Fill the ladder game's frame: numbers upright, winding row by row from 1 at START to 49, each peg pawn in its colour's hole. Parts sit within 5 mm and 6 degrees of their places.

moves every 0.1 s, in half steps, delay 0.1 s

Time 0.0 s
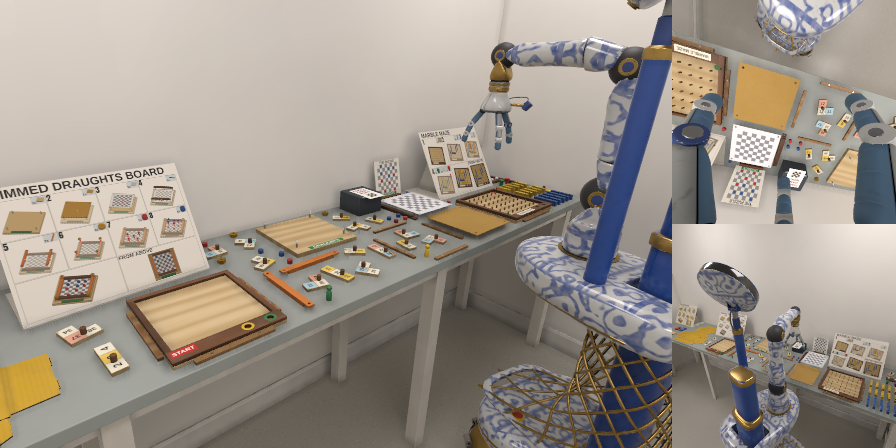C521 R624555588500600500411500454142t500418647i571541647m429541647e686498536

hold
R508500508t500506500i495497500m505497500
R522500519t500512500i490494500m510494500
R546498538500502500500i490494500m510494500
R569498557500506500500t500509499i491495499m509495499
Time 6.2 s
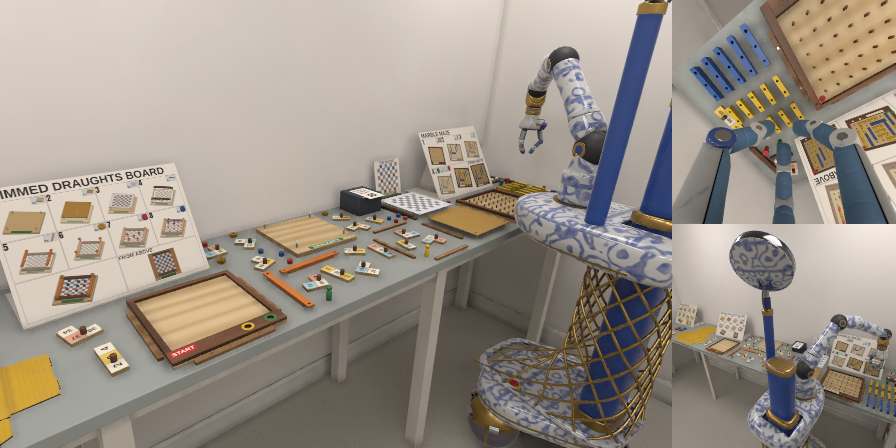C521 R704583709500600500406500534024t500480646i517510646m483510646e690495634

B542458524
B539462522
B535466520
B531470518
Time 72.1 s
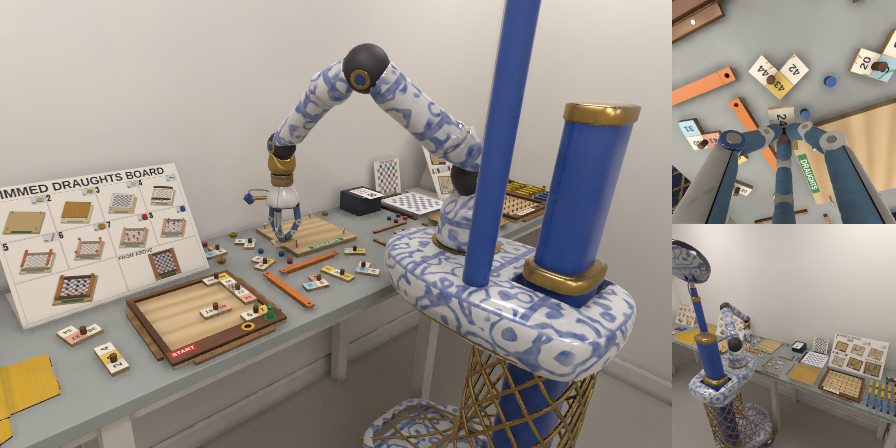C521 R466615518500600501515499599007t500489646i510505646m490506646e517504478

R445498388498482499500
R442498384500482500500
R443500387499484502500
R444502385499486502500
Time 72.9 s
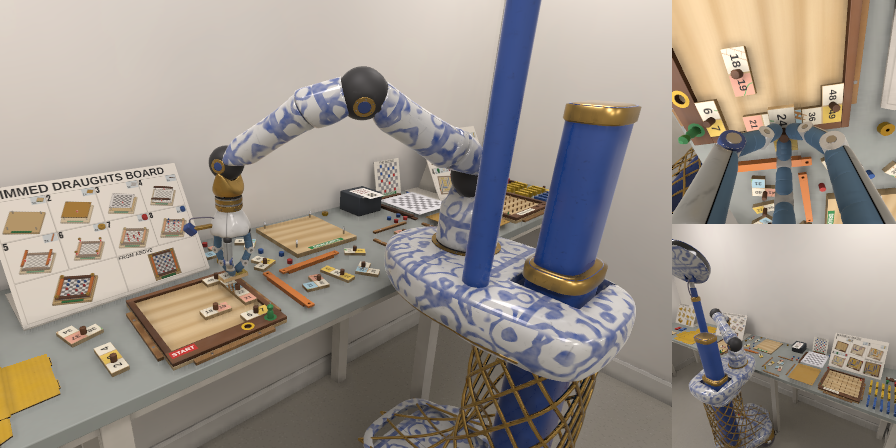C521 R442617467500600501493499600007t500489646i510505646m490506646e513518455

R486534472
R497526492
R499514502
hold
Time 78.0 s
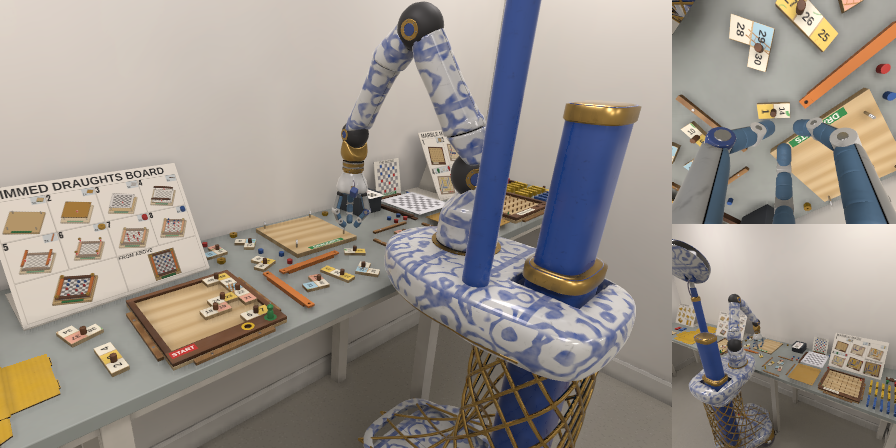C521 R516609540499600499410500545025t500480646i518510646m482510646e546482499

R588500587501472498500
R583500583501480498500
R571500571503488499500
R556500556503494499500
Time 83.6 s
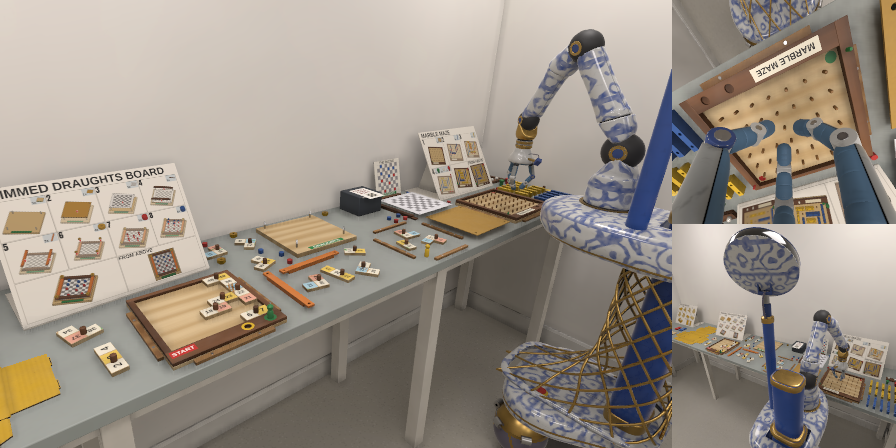C521 R679609653500600500403500523025t500480646i518510646m482510646e691484602

R512470512
R536466538500494500500
R561472564501486498500
R576486580502474496500
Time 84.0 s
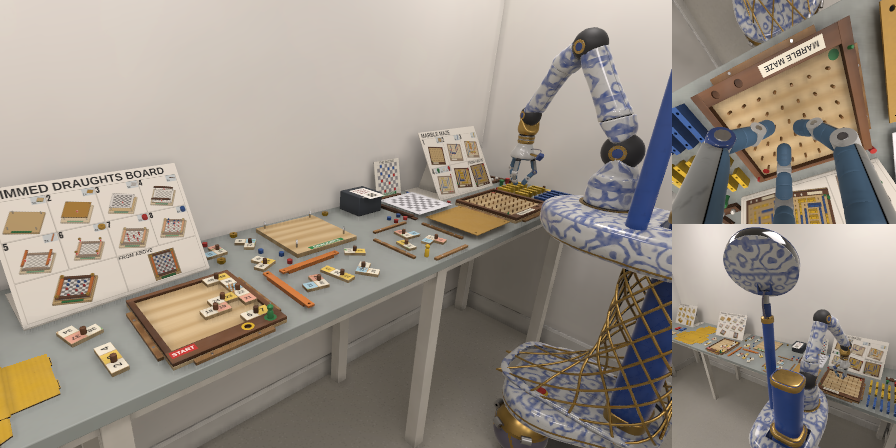C521 R683603657500600500402500521025t500480646i518510646m482510646e694483601

R580496586502462496500
R580504586502456495500
R582508587502454495500
R581510584502452495500
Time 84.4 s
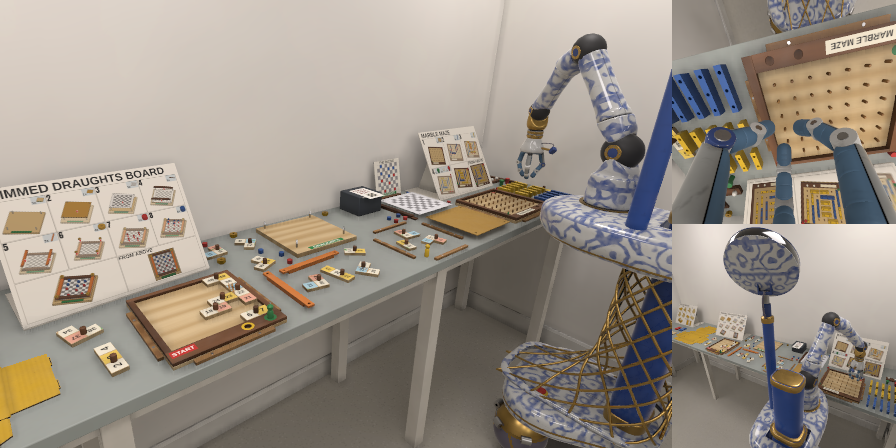C521 R699602675502600501400502496025t500480646i518510646m482510646e699487612

R581512584504452495500e531538558
R582514587505452494500
R578514585503454493500
R578514585501456492500
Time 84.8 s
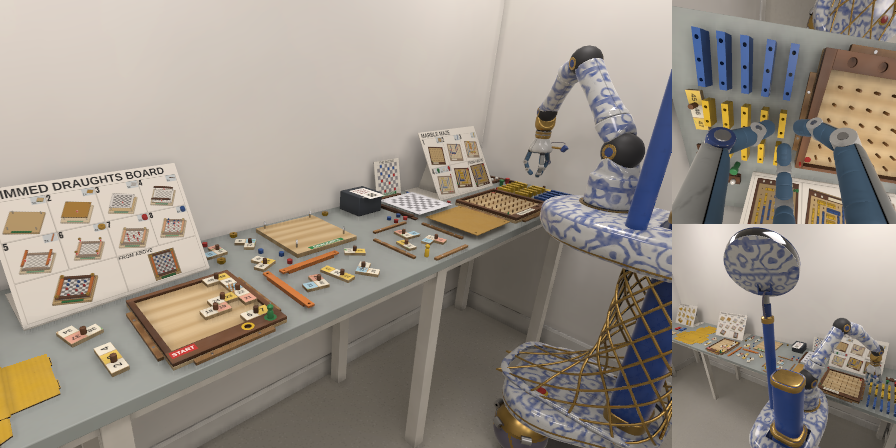C521 R717605694505600504408506461025t500480646i518510646m482510646e706495625

R576514580502460495500
R566510569502472496500
R554504557502484496500
R535502540503492499500
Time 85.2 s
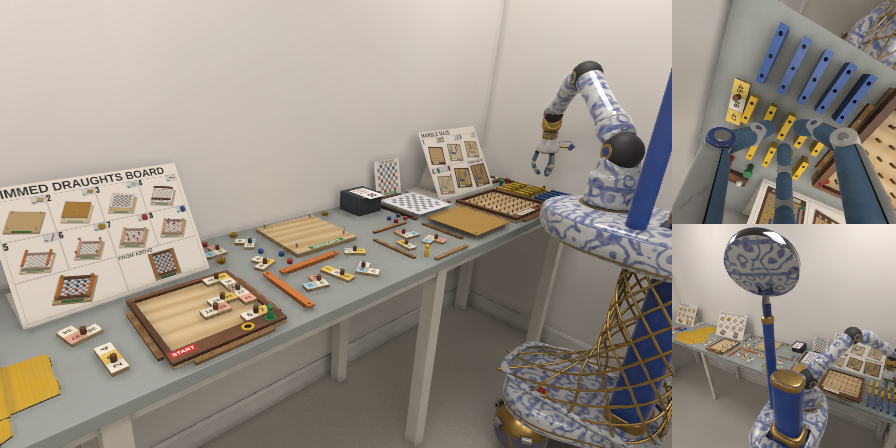C521 R734607713508600506423509436025t500480646i518510646m482510646e718509639

R521502522
R510500511
hold
hold
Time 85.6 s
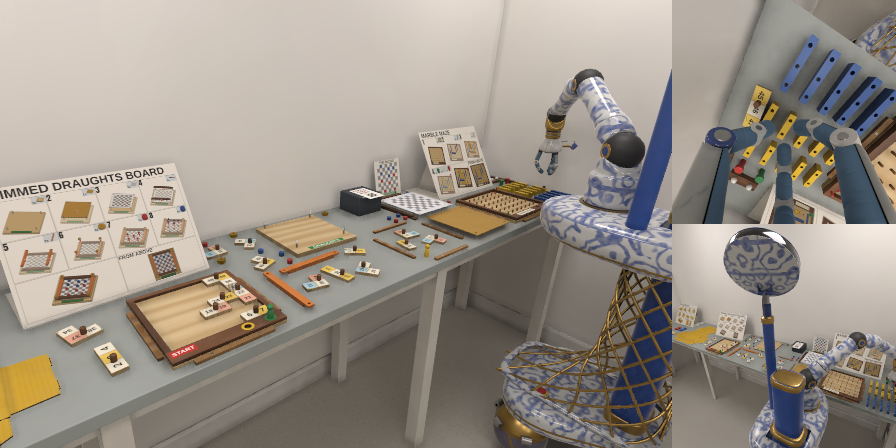C521 R738608717507600507425510435025t500480646i518510646m482510646e720512640

R498500499
hold
hold
R507508510
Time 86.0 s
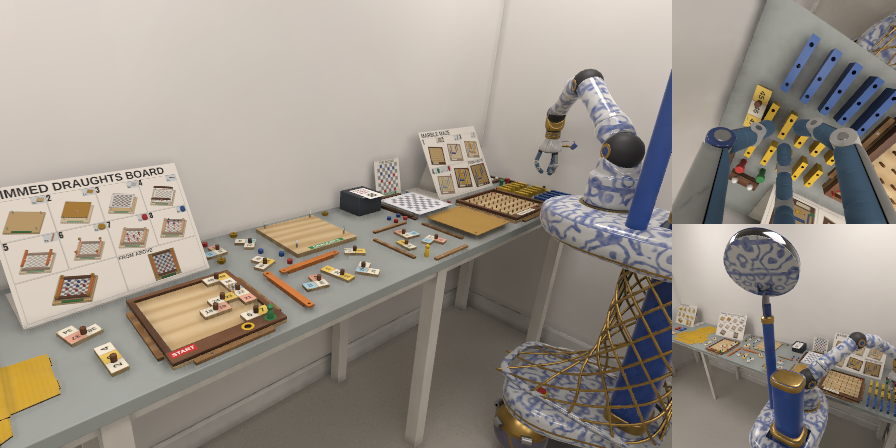C521 R738608717508599507425510435025t500480646i518510646m482510646e720512640

R515520520
R523532537
R528538550
R527538547501500498500
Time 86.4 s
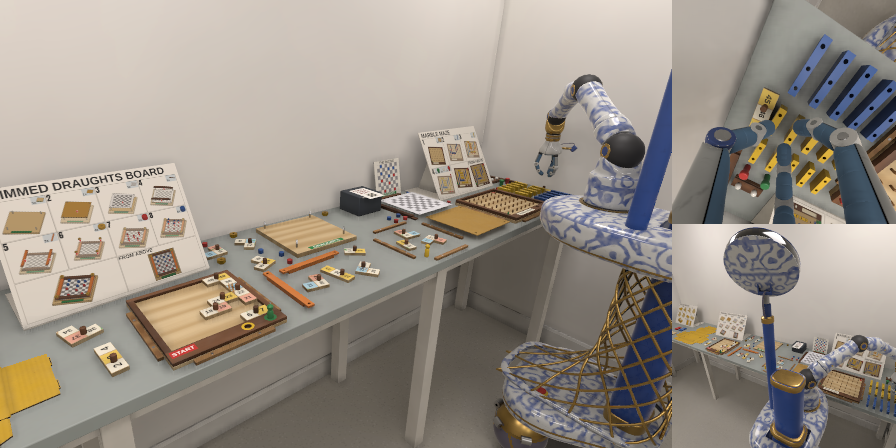C521 R742613723508600506425510435025t500480646i518510646m482510646e723522646

R522536538
R514526524
R507518510
R501508503
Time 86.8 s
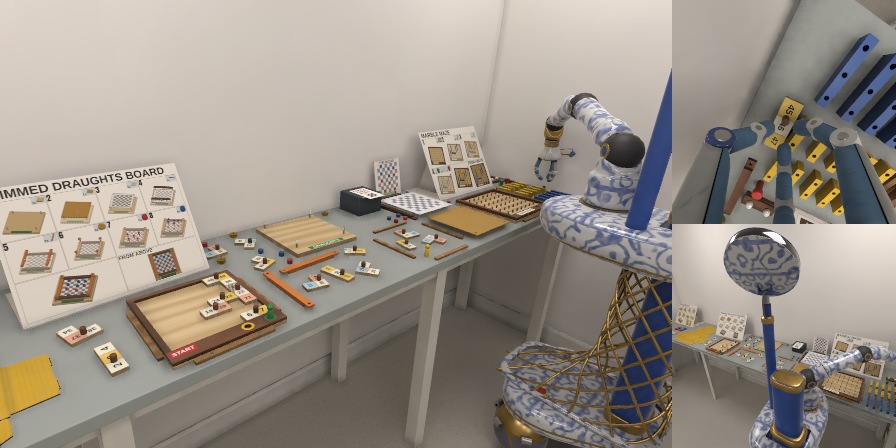C521 R745619730508599506425510435025t500480646i518510646m482510646e726533650

R498504499
hold
R500500500
hold
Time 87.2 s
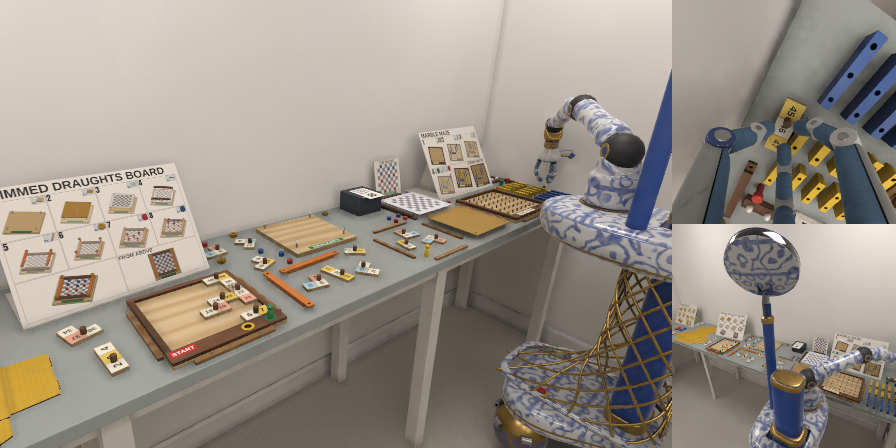C521 R746620730508599507425511435025t500480646i518510646m482510646e726533650

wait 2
R501518498
R503534499t500502500i498499500m501499500
R502538501t500507500i493496500m506496500
R500530500t500501500i497499499m502499499
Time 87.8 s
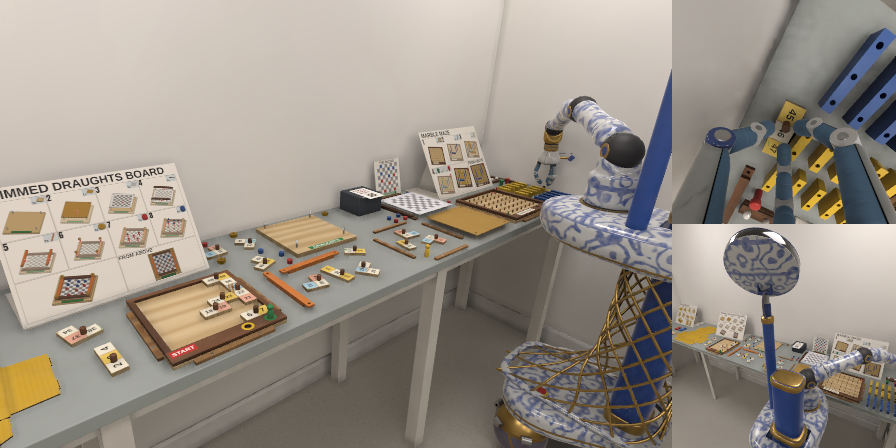C521 R746625730508599507425511435024t500481646i517510646m483510646e726536651

R500518500t500509496i487493494m513493494
R500506500t500502500i498499500m502499500
Ri499499502m501499502
Rt500500501i499499500m501500500
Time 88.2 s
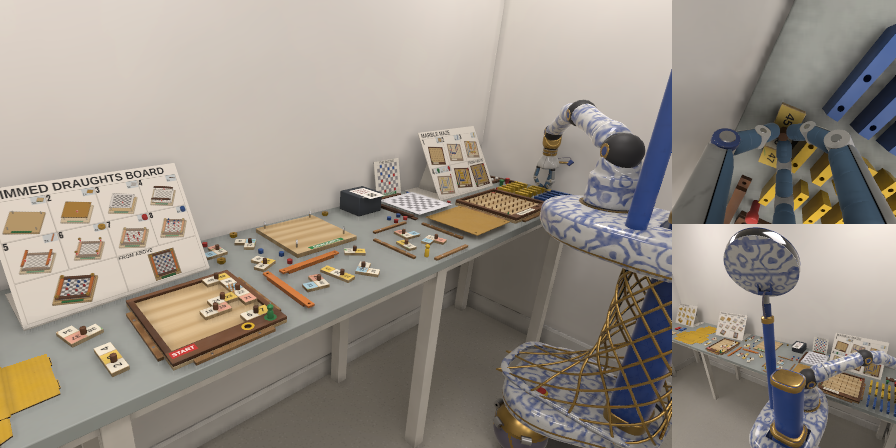C521 R746629730508599507425511435009t500486645i510506644m490506644e726538651

Rt500512494i484491490m515491491
Rt500522487i473485479m526485480
Rt500522487i474485480m526485480
hold
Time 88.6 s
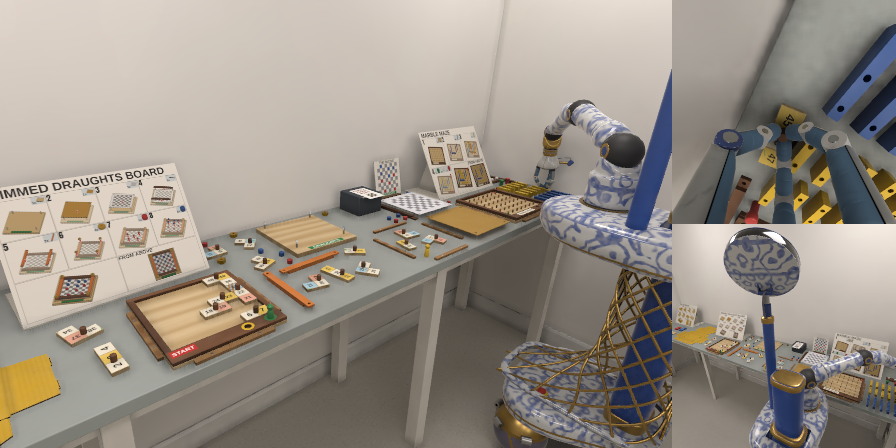C521 R746629730508599507425511435006t500488645i509505644m491505644e726538651

R500496500
R500480500t500520488i476486482m524486482
R499458497i477486482
R484432486499502502500
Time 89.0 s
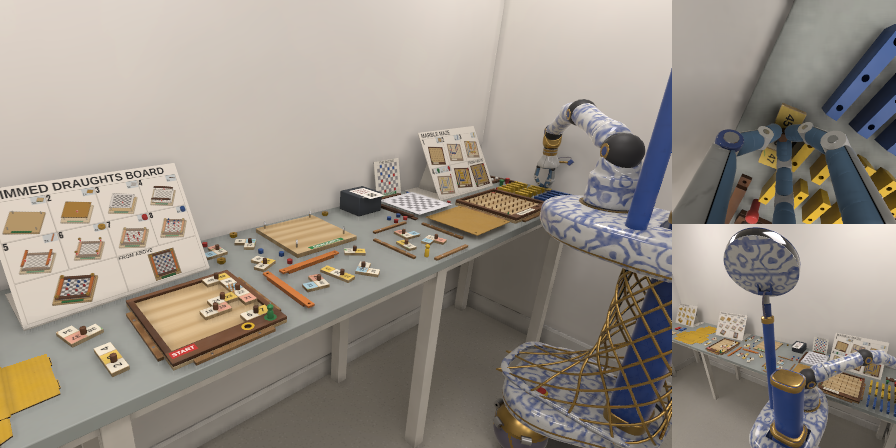C521 R746626730508599507425511435005t500488645i508505644m491506644e726535650

R465416469499506502500e468416475
R438428446499514502500
R418454428501520503500t500519489i477486483m523486483
R407476419501528503500
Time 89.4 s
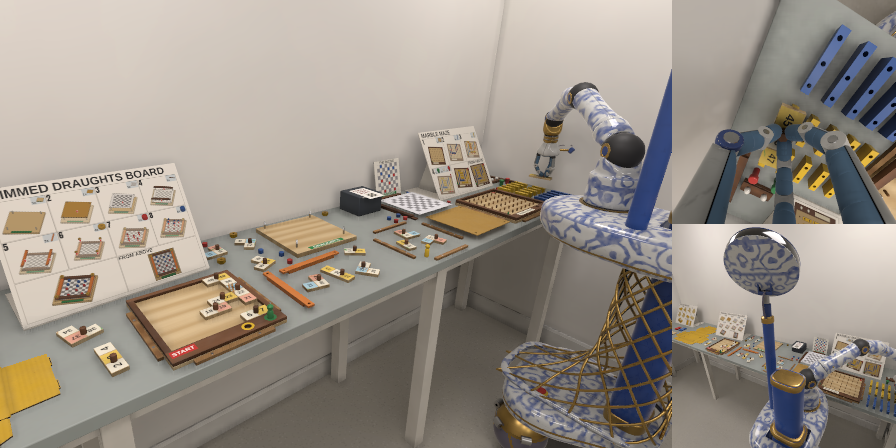C521 R739612724508599507421510439005t500488645i508505644m491506644e720520645

R402490415498534504500i478486483
R402498415498536504500m522487483
R402500415500538504500t500518489i478487483
R404498416500538504500i478487484m522487484e439458449
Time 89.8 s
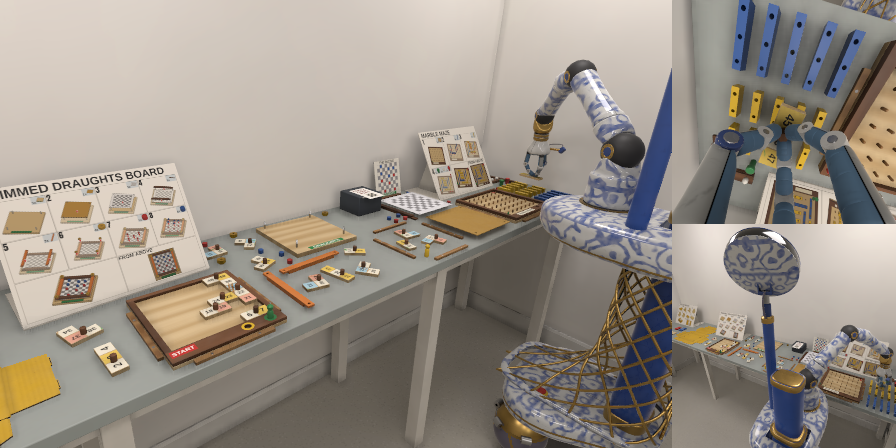C521 R719609706507600506409509459005t500488645i509505645m491505644e707503633

R402498415498538505500e440466447
R403500418498538504500
R403500418498540504500
R404500416498538504500
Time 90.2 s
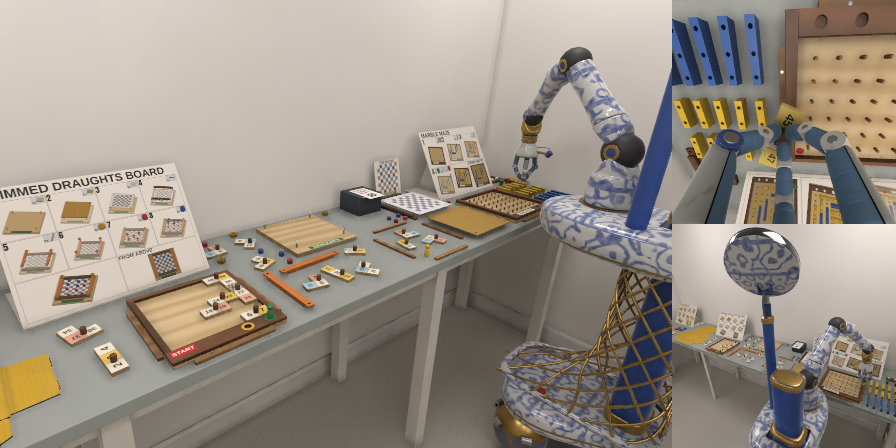C521 R698609687505600505401506486005t500488645i509505645m491505644e695495621

R403500418498538504500
R405498418498538504500
R405500418498538504500
R405500418498538504500e457490444
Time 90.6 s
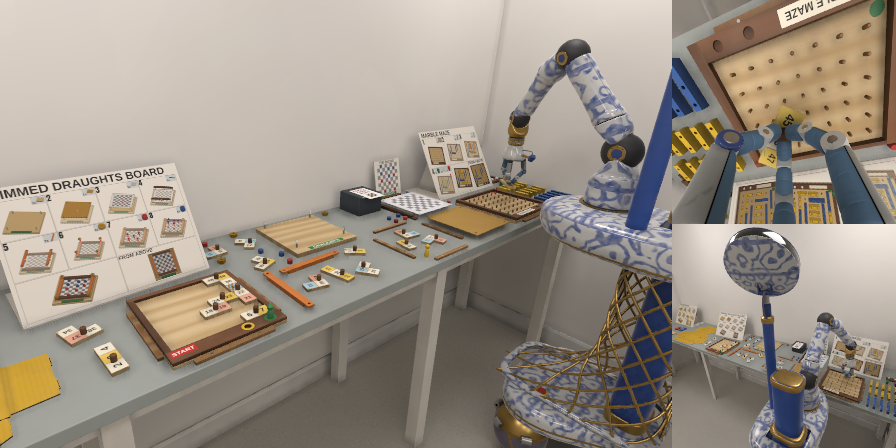C521 R678609669504600504401504515005t500488645i509505645m491505644e686490609

R405500418498538504500e458494442
R405498418498538504500e463496444
R405498418498536504500e466498443
R405500418498534504500
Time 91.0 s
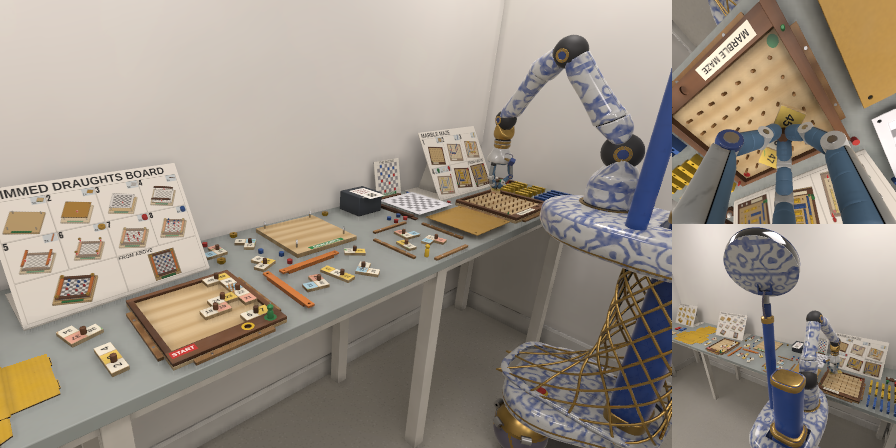C521 R655608648503600502411502545005t500488645i509505645m491505644e675488593

R405500418498530504500
R408500422498522504500
R416500428499514502500
R434500442499508502500
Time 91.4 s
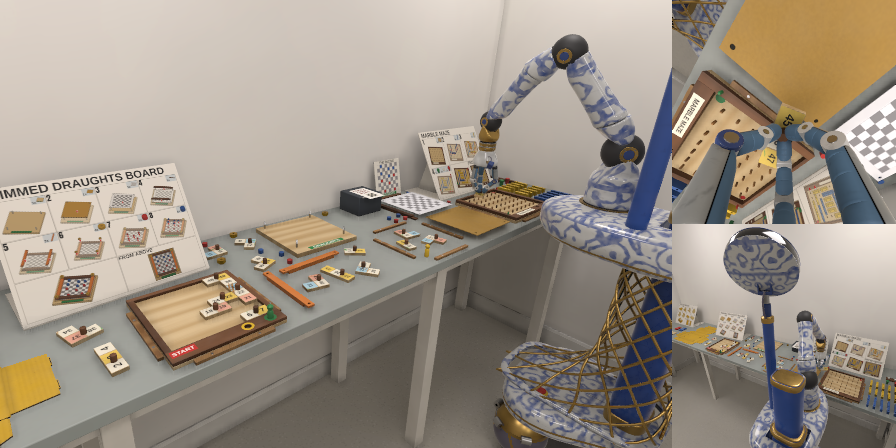C521 R635609630502600501421501562005t500488645i509505645m491505644e668490582

R451498457499504502500
R475498478
Ri479487484m521487484
R500500500
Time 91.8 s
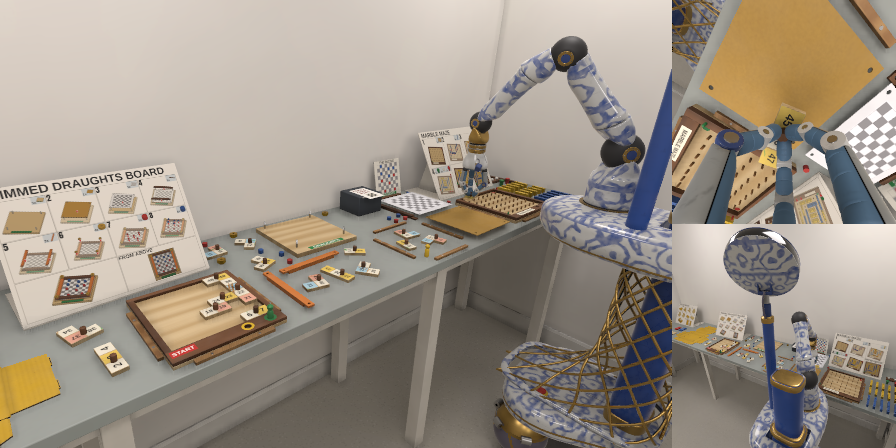C521 R626608622501600501423500564005t500488645i509505645m491505644e667491579

hold
hold
B500501500
B500504500
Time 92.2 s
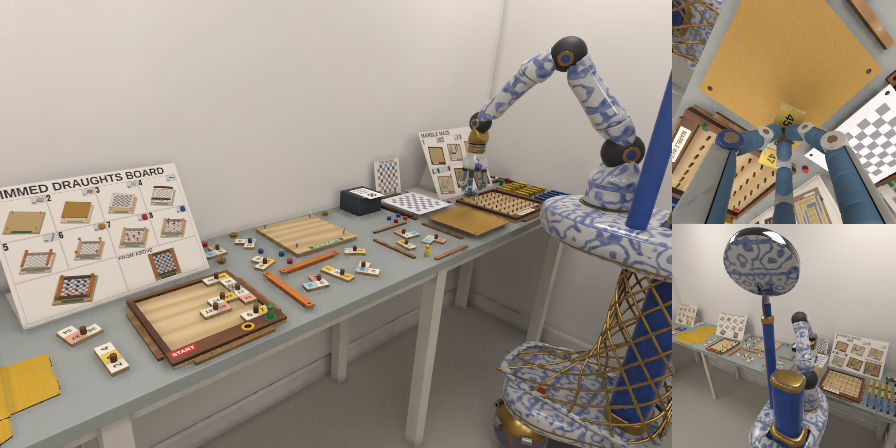C521 R626609622501600501423500564005t500488645i509505645m491505644e667491579

B501508500
B501511500
B501514500
B501517500
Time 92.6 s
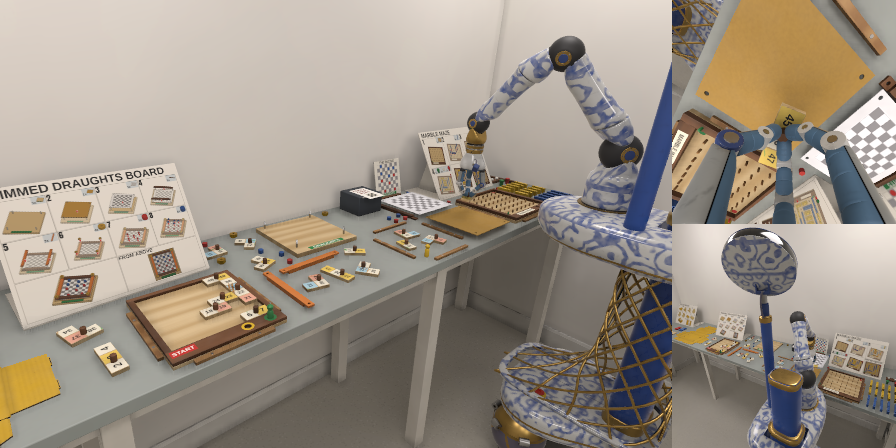C521 R623609620501600501423500564005t500488645i509505645m491505644e664490577

B502520501
B502523501
B502526500
B503529500
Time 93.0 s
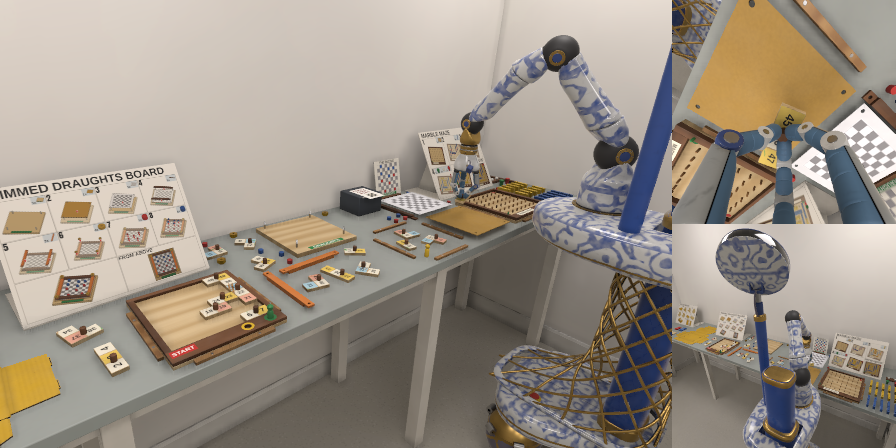C521 R615609614501600501423500564005t500488645i509505645m491505644e655491570

B503532500
B503534501
B503537501
B503540501
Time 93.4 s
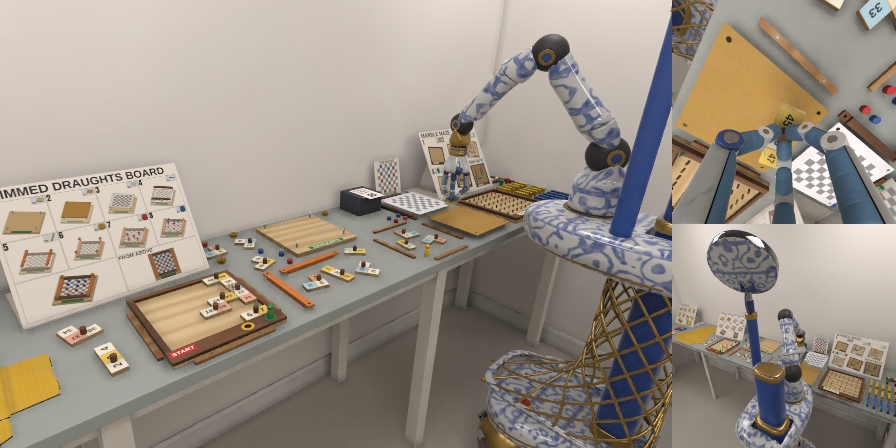C521 R604608606501600501423500563005t500488645i509505645m491505644e647491564

B503542500
B504543500
B504545501
B504548501
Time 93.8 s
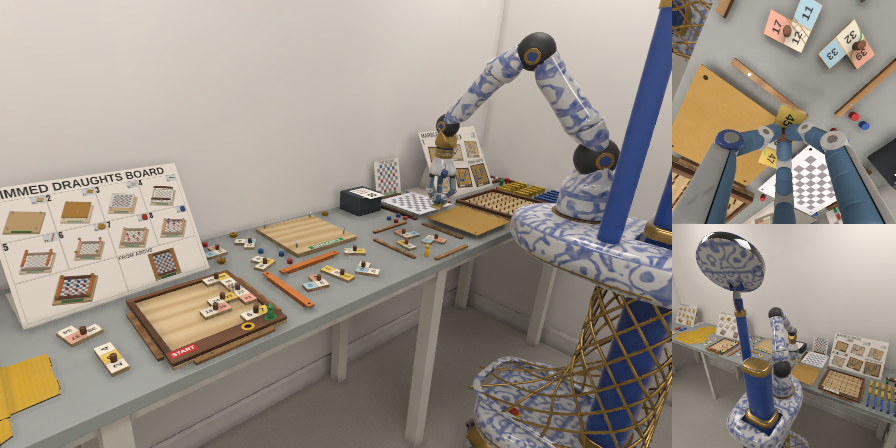C521 R590608595501600501423500563005t500488645i509505645m491505644e632491553

B504550501
B504552500
B505553501
B505554501
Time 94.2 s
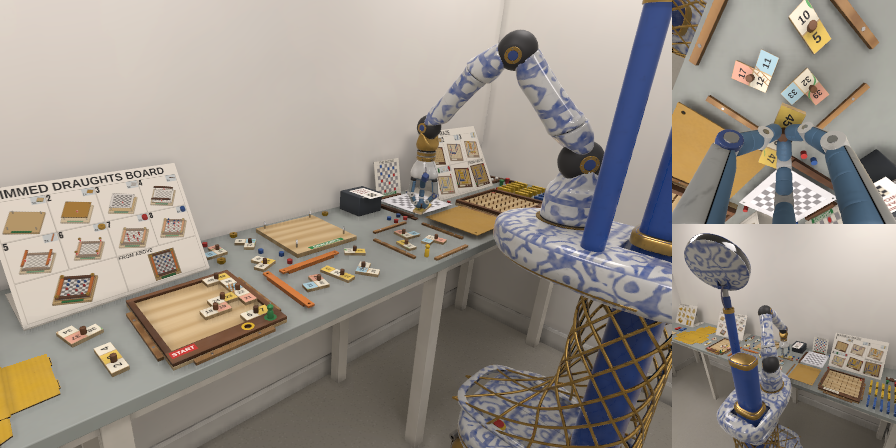C521 R572609581501600501423500563005t500488645i509505645m491505644e615491540

B505555501
B504557500
B505557501
B505558501
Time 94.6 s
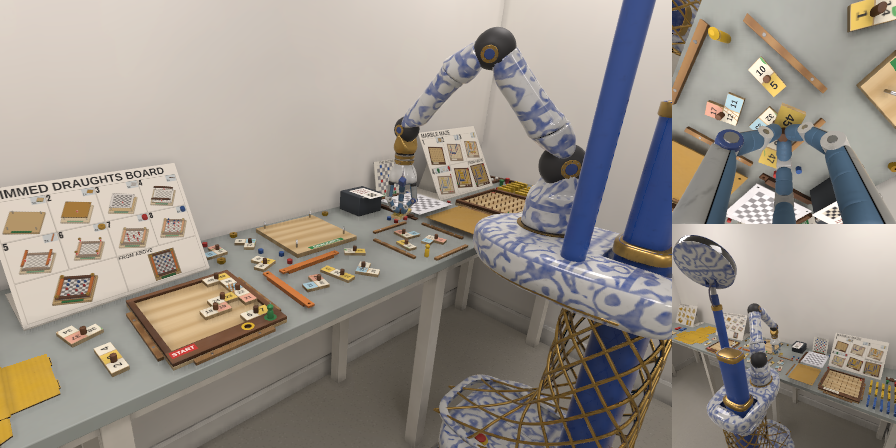C521 R552609567501600501422500563005t500488645i509505645m491505644e595491525

B505558501
B505559501
B505559501
B505559501
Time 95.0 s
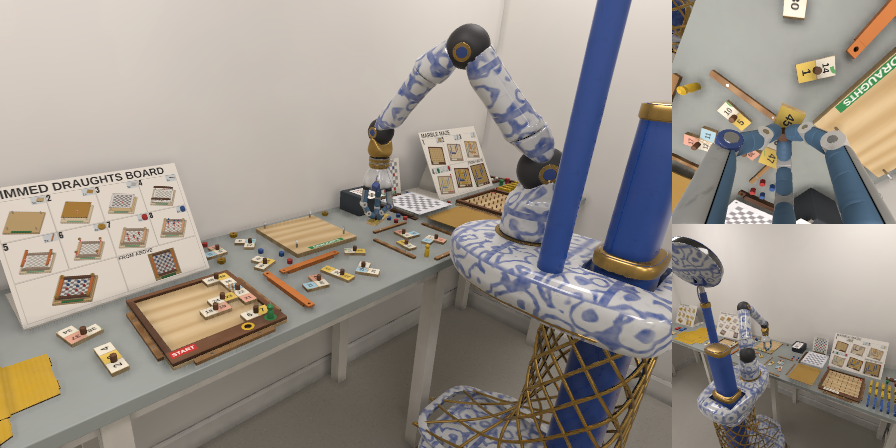C521 R531608551501600501422500563005t500488645i509505645m491505644e575491510

B505558501
B505558501
B505559500
B504557500
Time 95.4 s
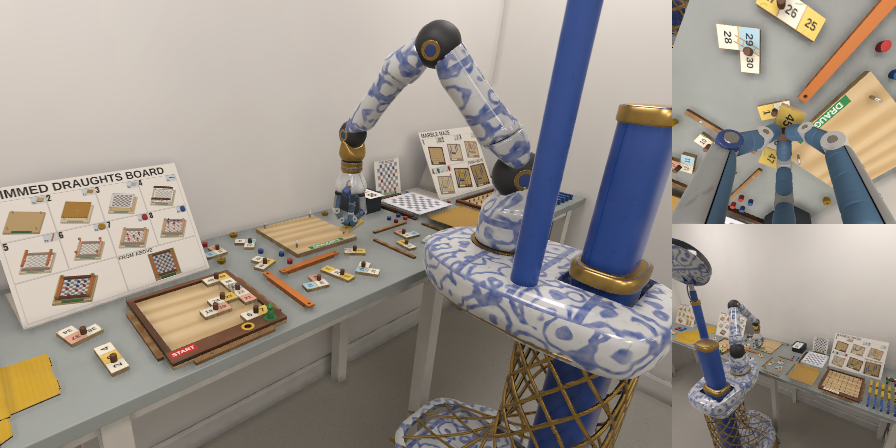C521 R511609535501600501422500563005t500488645i509505645m491505644e555491494

B504556501
B504554501
B505554501
B505552501
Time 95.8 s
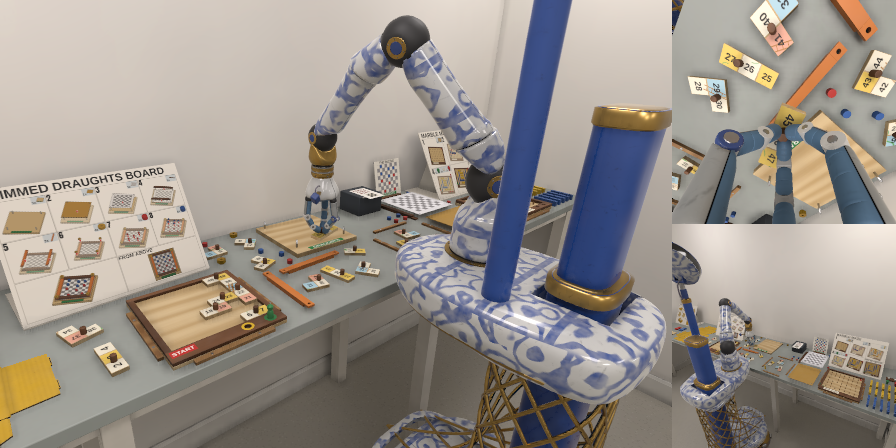C521 R491609520501600501422500562005t500488645i509505645m491505644e535491479

B504551501
Ri480487485m521486484 B504550501
B504548500
B504546500
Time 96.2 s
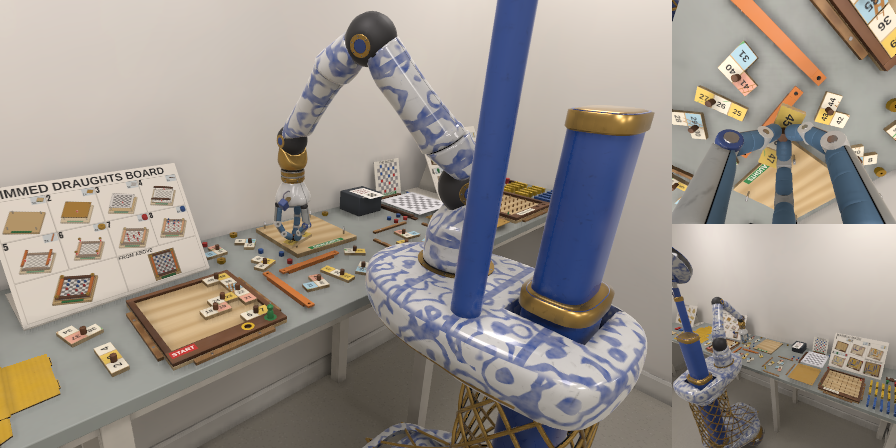C521 R474609506501600501422500562005t500488645i509505645m491505644e517491466

B504544501
B503540501
B503539500
B503537500
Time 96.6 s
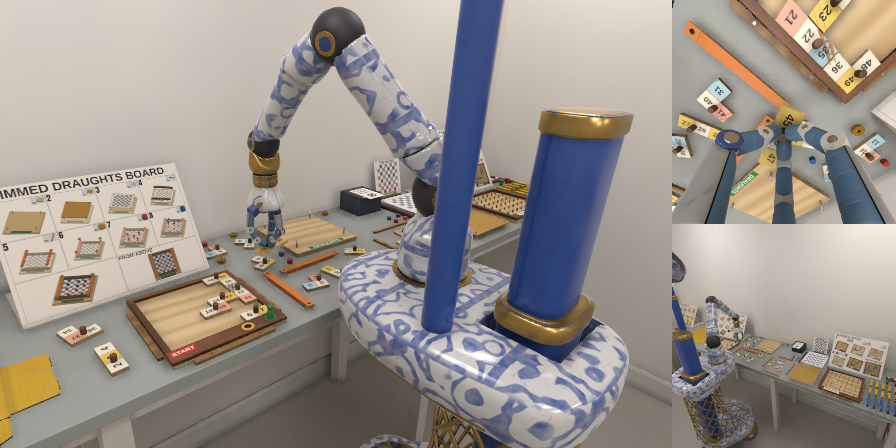C521 R459609495501600501422500562005t500488645i509505645m491505644e502491454

B503534501
B503531501
B503528500
B502525500
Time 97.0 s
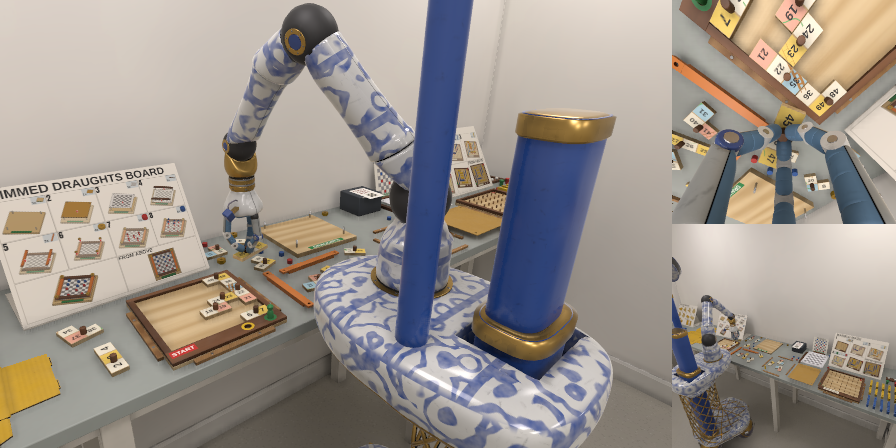C521 R446609485501600501422500562005t500488645i509505645m491505644e488491443

B502523501
B501520501
B501516500
B501513500
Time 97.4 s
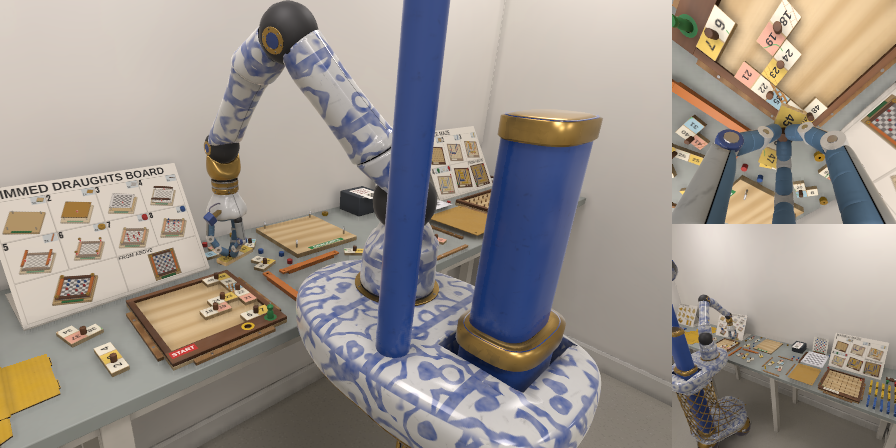C521 R440609480501600501421500562005t500488645i509505645m491505644e482491438

B501510500
B501507500
B501504500
hold
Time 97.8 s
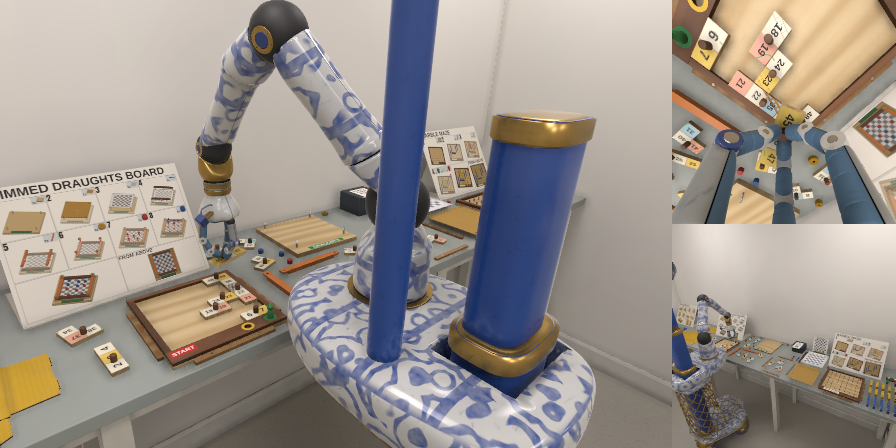C521 R437609478501600501421500562005t500488645i509505645m491505644e478491436

hold
hold
R481500494500502500500
R456500487498508499500
R422500478493520497500
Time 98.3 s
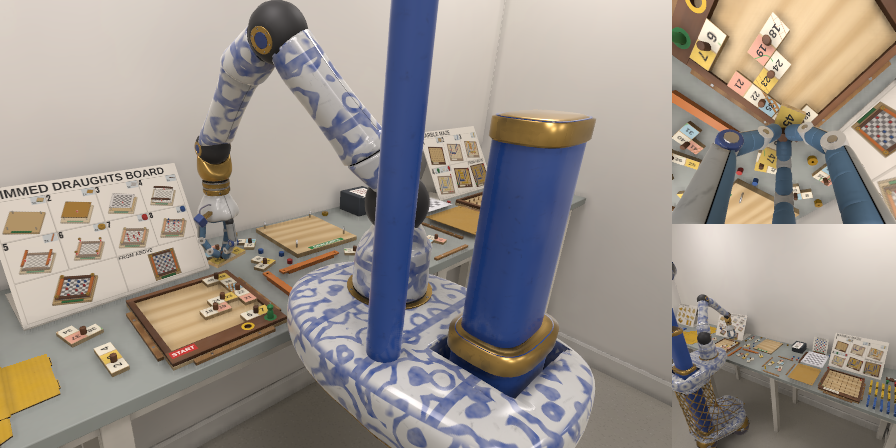C521 R435608477501600501422500562005t500488645i509505645m491505644e477491435

R398500472489532495500
R400508473492534494500
R420520478494530495500
R456546487493522497500
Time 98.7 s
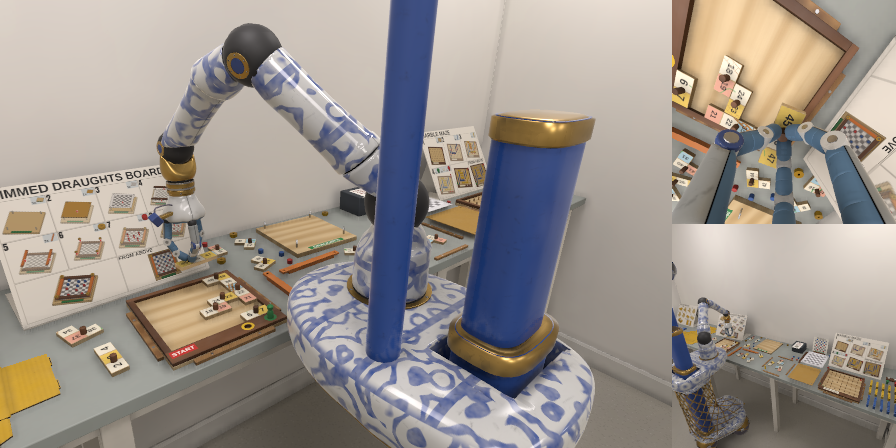C521 R416609472505600495436507576005t500488645i509505645m491505644e467501434

R482566496494514499500
R496556500
R500536500
R502516501
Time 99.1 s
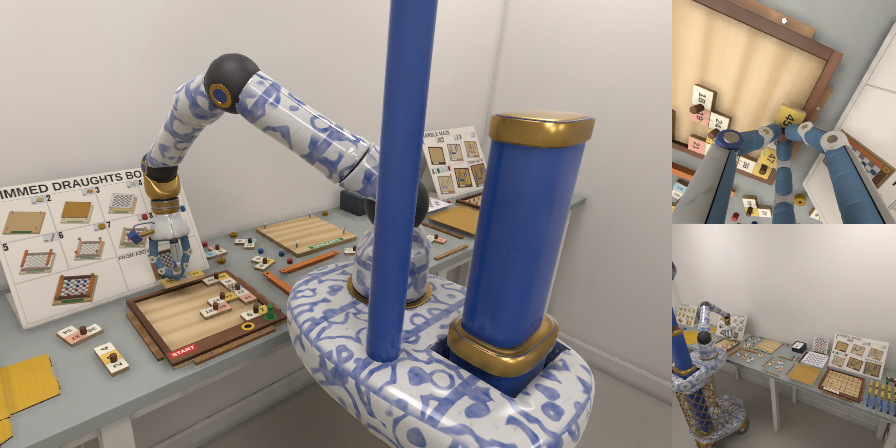C521 R410620470506599490445512583005t500488645i509505645m491505644e459511436

R502504501
R502500501
R500500500
hold
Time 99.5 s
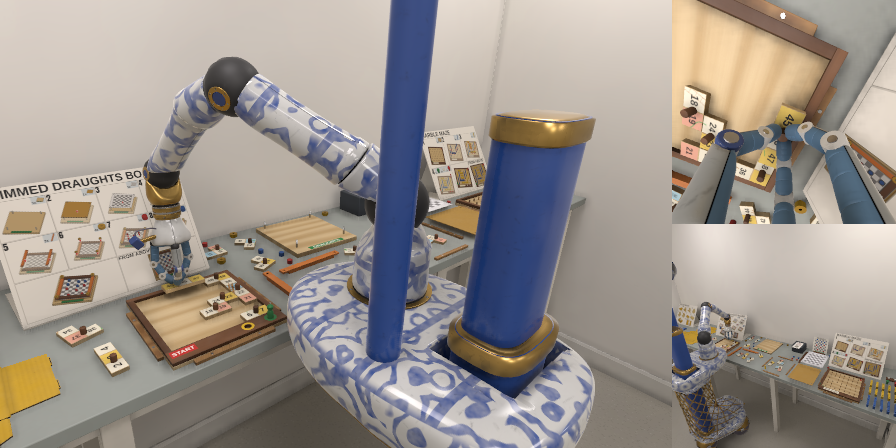C521 R410623470506599490445511583005t500488645i509505645m491505644e459512437

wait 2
R503504499503502499500
R504510500
R503512499
R502512501
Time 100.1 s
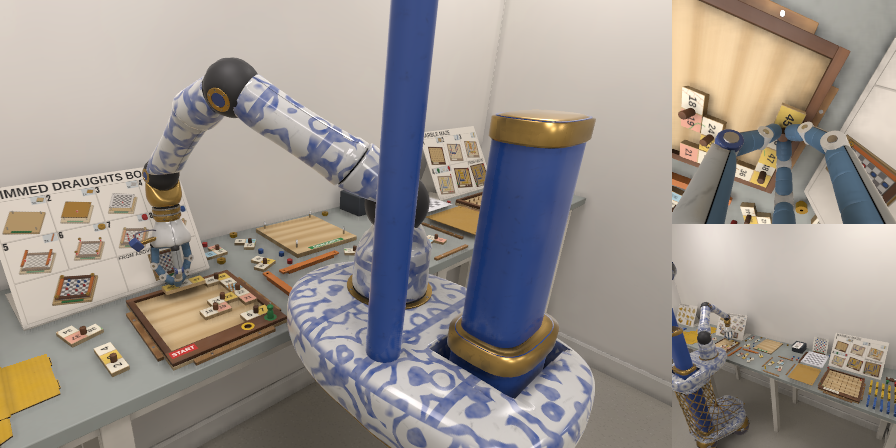C521 R411624469506599491446511583005t500488645i509505645m491505644e458512436

R499512502
R499510502
R499508502
R499504502
